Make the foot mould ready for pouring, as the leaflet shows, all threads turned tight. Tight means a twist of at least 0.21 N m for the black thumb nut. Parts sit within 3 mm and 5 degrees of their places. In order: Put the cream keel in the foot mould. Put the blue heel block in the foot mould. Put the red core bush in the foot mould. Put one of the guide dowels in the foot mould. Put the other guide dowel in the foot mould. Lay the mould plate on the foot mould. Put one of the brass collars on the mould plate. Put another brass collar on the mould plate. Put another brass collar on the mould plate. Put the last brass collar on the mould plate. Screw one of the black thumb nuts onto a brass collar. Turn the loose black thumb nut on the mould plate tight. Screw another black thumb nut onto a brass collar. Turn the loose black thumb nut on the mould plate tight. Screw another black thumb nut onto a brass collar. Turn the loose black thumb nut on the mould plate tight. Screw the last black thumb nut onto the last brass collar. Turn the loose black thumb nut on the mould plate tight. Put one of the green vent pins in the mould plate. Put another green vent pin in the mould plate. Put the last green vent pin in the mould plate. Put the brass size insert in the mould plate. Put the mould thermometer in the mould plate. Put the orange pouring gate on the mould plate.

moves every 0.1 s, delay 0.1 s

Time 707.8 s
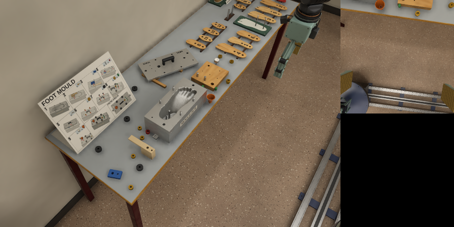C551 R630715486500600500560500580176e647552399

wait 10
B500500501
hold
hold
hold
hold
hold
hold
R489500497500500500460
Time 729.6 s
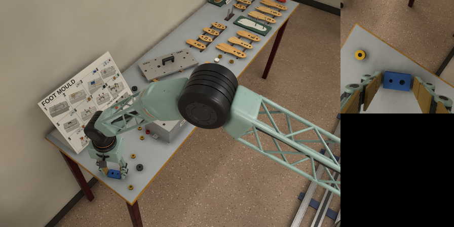C551 R441790398500600500402500520071e524629364

hold
hold
hold
hold
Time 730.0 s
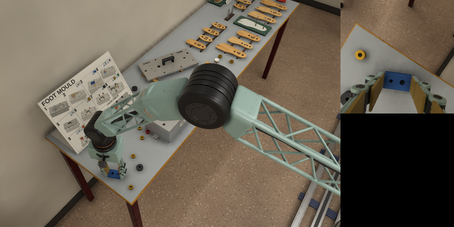C551 R441790398500600500402500520057e524629364

R500498500
R501489502500504500500
R504478504500510500500
R508471509500515500500
R512471514500518500500
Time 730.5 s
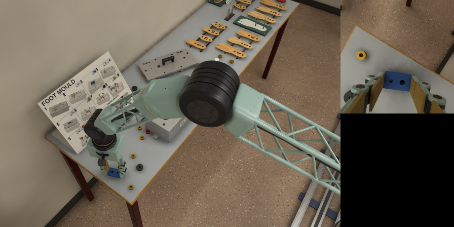C551 R442786399500600500404500527057e525625364

R516475519499520499500
R519478522499520499500
R520482524499520499500
R521484524500520499500
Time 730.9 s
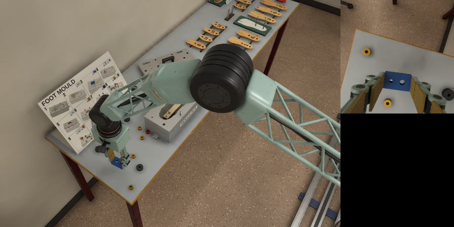C551 R447776405499600500413499549057e531616368

R522485524500520499500
R522487525500519499500
R522488525500519499500
R522489526500520499500
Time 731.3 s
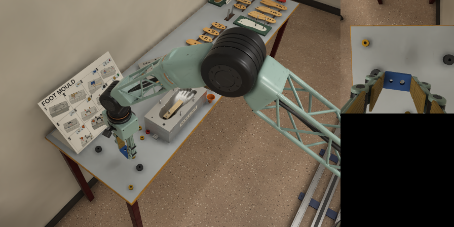C551 R456769416499600500432499574057e538609374

R522490526500520499500
R523490526500520499500
R523492526500520499500
R523491526501520499500
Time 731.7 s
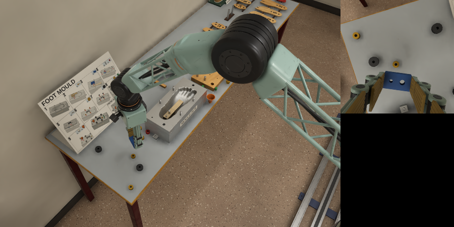C551 R465765427499600499456500590057e544605380

R523492526501519499500
R523493527500520499500
R523493527500520499500
R523493527500520499500
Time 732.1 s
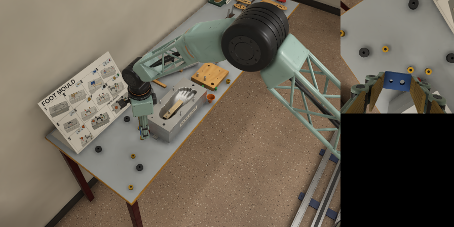C551 R475762438499600500483500599057e550602386

R523494526500519500500
R523495527501520500500
R523496527501520499500
R523496527500520499500
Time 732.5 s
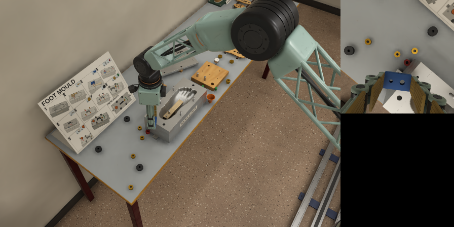C551 R484759449499600500512500599057e556600392

R523499527500519499500
R524500527500520500500
R523504526501520500500
R522508525501519499500
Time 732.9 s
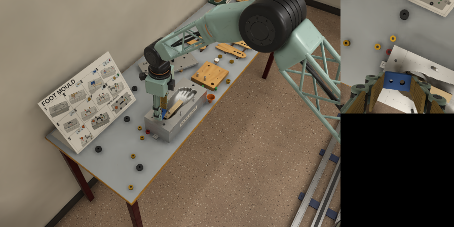C551 R494759460500600499540501592057e562600399

R516514519501515499500
R510516512501511499500
R504512505
R501504501
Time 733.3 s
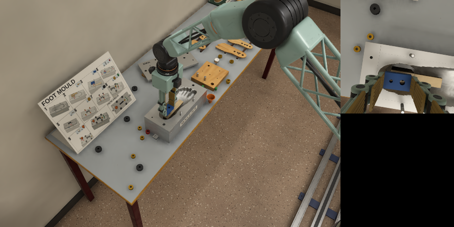C551 R501763468500600499559500581057e565603405

R500499499500500500500
hold
hold
R500502500
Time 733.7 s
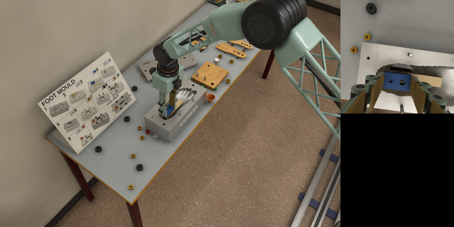C551 R501764468500600500560500580057e565603405

R500503500
R500504500
R500503500
R500504500
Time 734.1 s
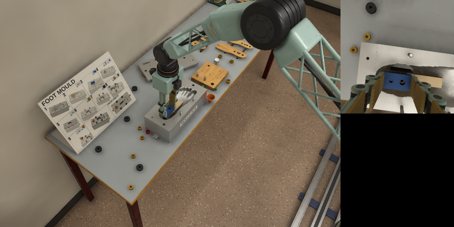C551 R501765468500600500560500580057e565604406

R500506500
R500509500
R500512500
R500511500
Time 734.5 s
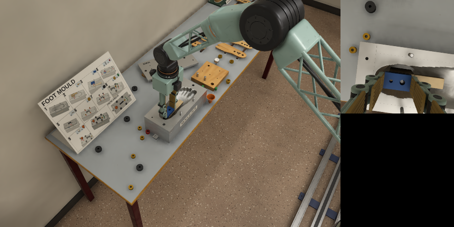C551 R501767468500600500560500580057e564605406

R500507500
R500504500
R500503500501500500500
R500502500
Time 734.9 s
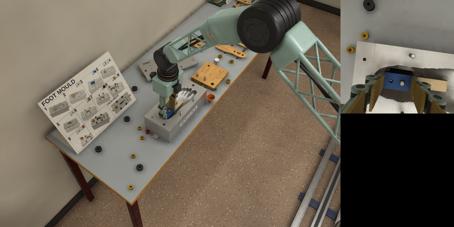C551 R501771468500600499560500580057e563608407

hold
hold
R500501500500500500510
R500501501500500500505
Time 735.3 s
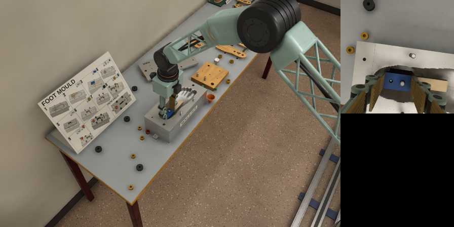C551 R501771468500600500560500580057e563607407

hold
hold
hold
hold
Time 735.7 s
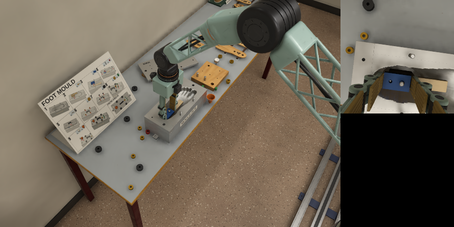C551 R501771468500600500560500580062e563608407

hold
R500488499
R500477499500501500500
R499470499500506500500
R498476499500511500474
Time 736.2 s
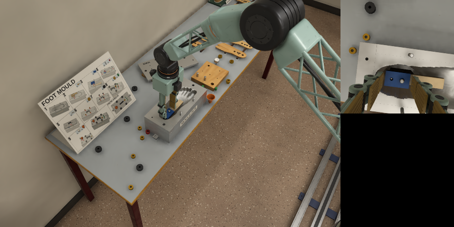C551 R501765468500600500561500579062e564605406

R495483498499515500500
R493487496499518500500
R491493495500519499500
R489496494500520499500
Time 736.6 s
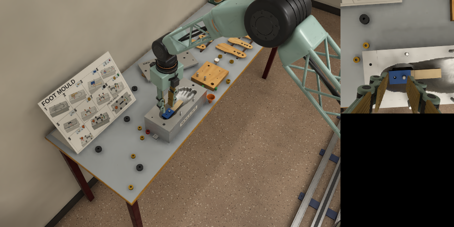C551 R499759467499600500578500563036e566600403

R488497494500520500500
R488500494500519500500
R488501494500519500500
R487502493500519500500
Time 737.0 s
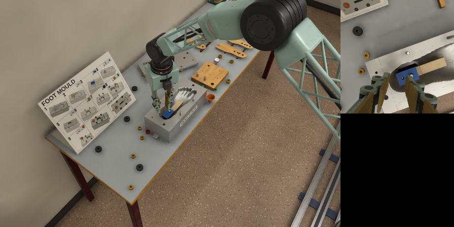C551 R494758464500600500592500539036e563601401

R488502494500519500500
R488503494500519501500
R488503494500519501500
R488503494500519501500
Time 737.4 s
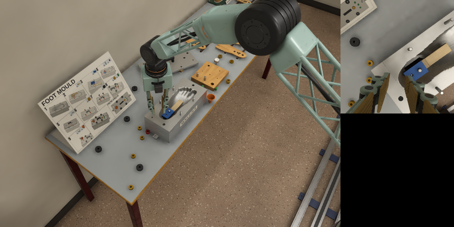C551 R489759462500600500599500512036e560603399

R488504494500519500500
R488504493500519500500
R488505493500519500500
R488505494500519501500
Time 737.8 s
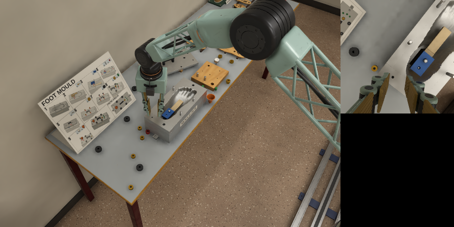C551 R484760459501600500599499485036e557605398

R489504494500520501500
R489504494500520501500
R488505493500519500500
R488506494500518500500
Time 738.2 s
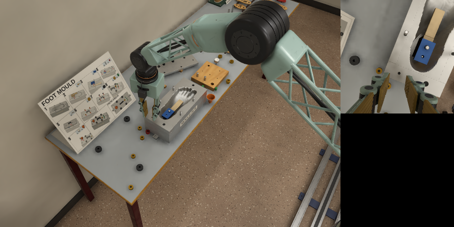C551 R479762457500600500591500458036e554608397

R488507494500515500500
R490507495500512501500
R494505497500507501500
hold
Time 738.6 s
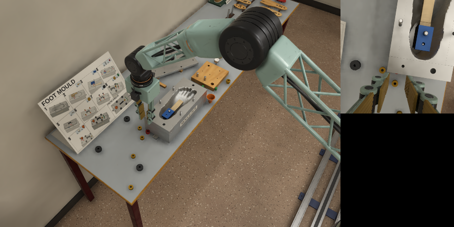C551 R475765454500600500580500440036e551611396

hold
R500500500
hold
R499500498
R498500497
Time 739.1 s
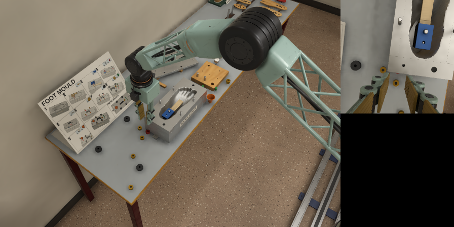C551 R475765454500600500580500440036e551611395

hold
hold
hold
R500511500
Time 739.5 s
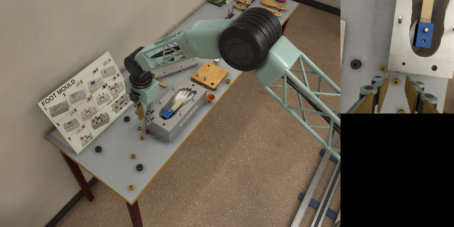C551 R474765453500600500580500440036e550611395

R500522500
R500530500
R500529500
R500528500
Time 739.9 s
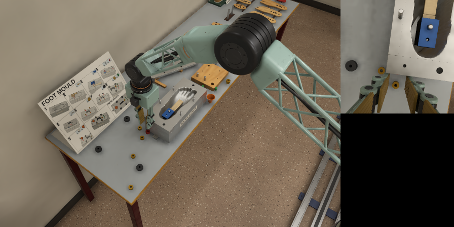C551 R474773453500600500580500440036e549616396

R500528500
R501528499
R500526500
R500521500
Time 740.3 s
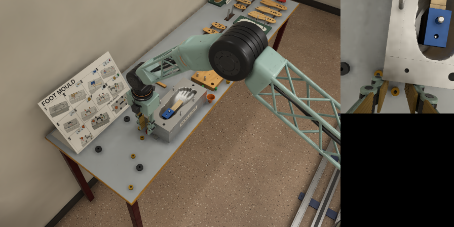C551 R474785453500600500580500440036e546623398

R500513500
R500506500
R500505500
hold
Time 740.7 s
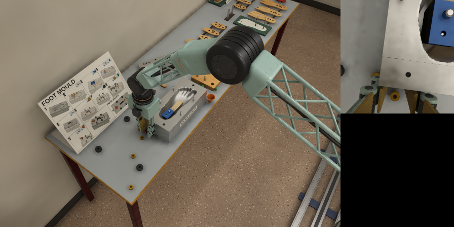C551 R474790453500600500580500440036e545627399

R500503500
hold
hold
hold
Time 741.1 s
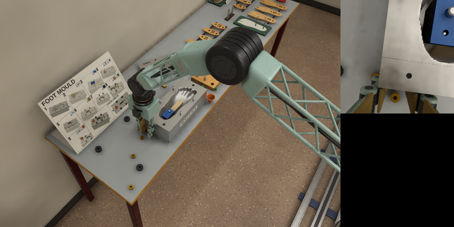C551 R474791453500600500580500440036e544628400

R500499500500500500476
R500500500
hold
hold
hold
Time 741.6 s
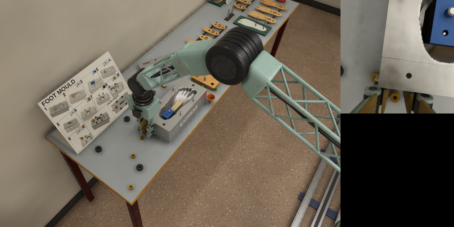C551 R474791453500600500580500440026e544628400

hold
R500498500
R499488498
R498474497
R498458498
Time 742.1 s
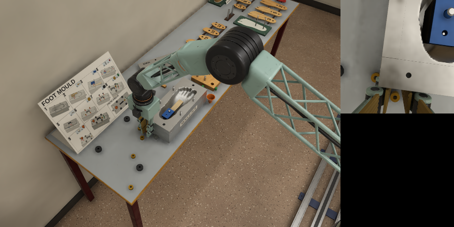C551 R474790453500600500580500440021e545627399

R499449499
R500445500499499499500
R500446500499497499500
R502459502499491499500
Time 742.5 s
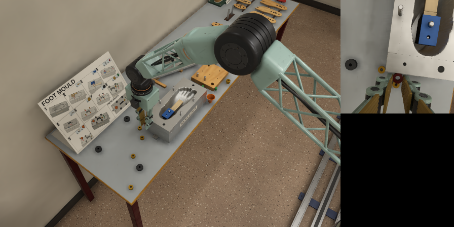C551 R474771452499600501580501440021e549614395

R504475503500484499500
R508487505500480499500
R511489507500479499500
R514492509499479500500
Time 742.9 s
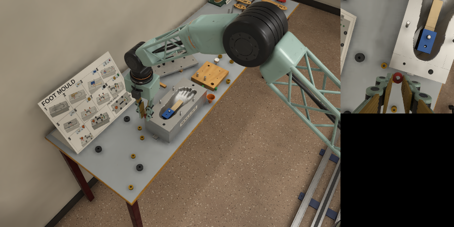C551 R475758453500600501590501456021e553606394

R516497509499480499500
R516500509499480499500
R516501508500480499500
R515503508501480500500
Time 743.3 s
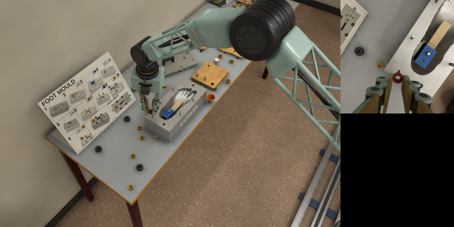C551 R482756457500600500599500484021e556604396

R515504508501480500500
R515504508500480500500
R515505507500480499500
R514506507500479500500
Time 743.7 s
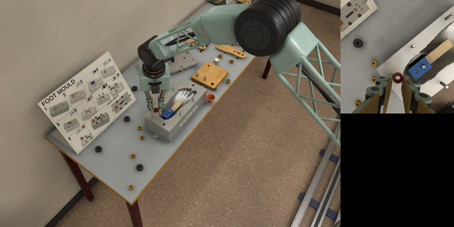C551 R488757460500600500599500514021e559602398

R514506507500479500500
R515506508500479500500
R515506508500480500500
R514506507500480500500
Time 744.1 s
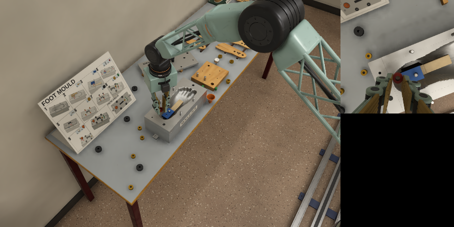C551 R494760463500600500590500543021e562602401

R514506507500480499500
R515507507500480499500
R515507508500480499500
R514508507500483500500
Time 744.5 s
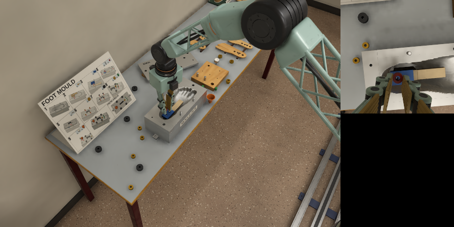C551 R499762466500600500574500567021e565602404

R511509506501487500500
R507506504501493500500
hold
hold
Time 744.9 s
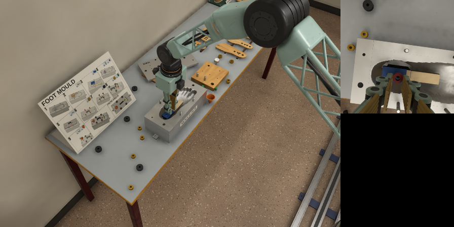C551 R504766469500600500560500580021e566603406

hold
R500501500
R500503500
R500504500
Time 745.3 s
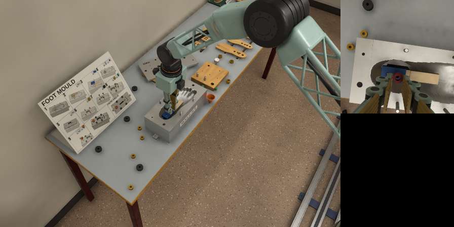C551 R504766469500600500560500580021e566603406

R500505500
R500506500
R500507500
R500507500
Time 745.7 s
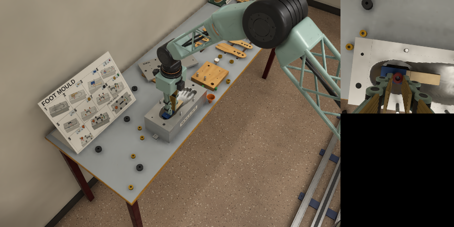C551 R504767469500600500560500580021e566604407

R500505500
hold
hold
R500501500500500500510
hold
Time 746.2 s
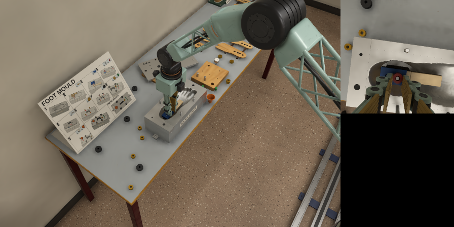C551 R504769469500600500560500580021e565605407

hold
hold
hold
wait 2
R500488500
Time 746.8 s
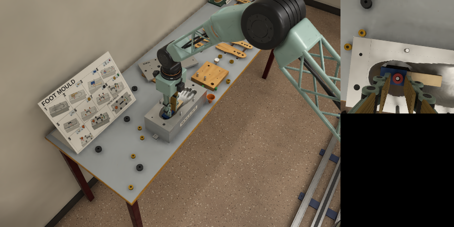C551 R504769469500600500560500580031e565605407

R501478503
R509474516
R517482532499500500495
R523491545
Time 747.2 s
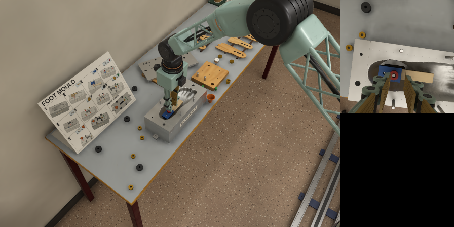C551 R506761473500600501560499580031e568601406

R525496549
R525499550
R526500551
R525501550
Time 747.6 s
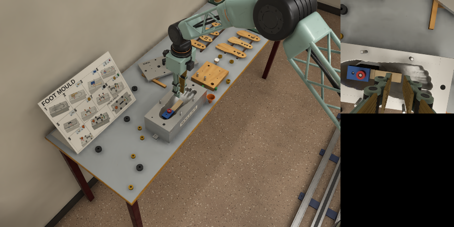C551 R516760493500600498560501580026e575606417

R525502550
R525503549
R526503550
R525505550
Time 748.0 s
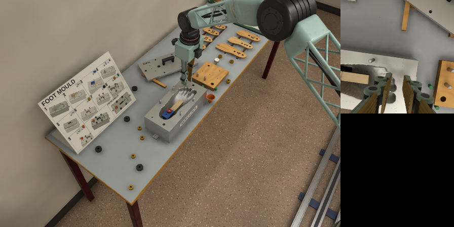C551 R525760511500600498560502580026e582615428

R525507550
R525510549
R525512547
R522517543
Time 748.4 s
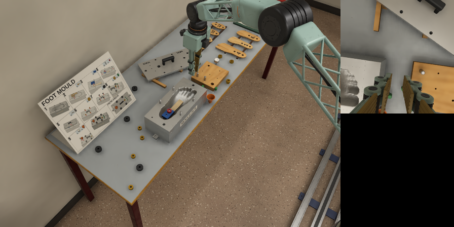C551 R537763533500600498560502580026e589629439

R517521536
R511523525
R506520514
R502513505
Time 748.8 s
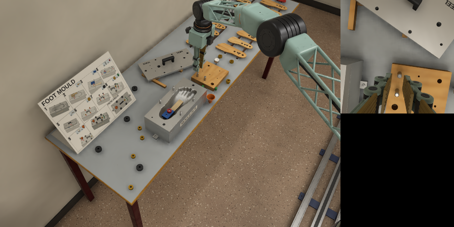C551 R543771546500600498560502580026e594647448

hold
hold
hold
R499508500
